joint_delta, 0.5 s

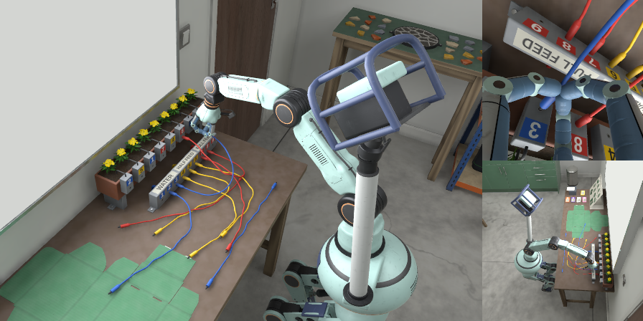R joints 16 38 59 7 61 -110, 638 -166 119, 19 1 -98, -2 100 0, 0, tips 0 -11 133, 3 4 133, -7 5 133. Torso joints 137. Base. Camera -55 1090 1228, 29 -70 -65, -89 -44 8

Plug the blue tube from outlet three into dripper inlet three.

R499474561508427509526t500522481i472482465m526484469 B500500500
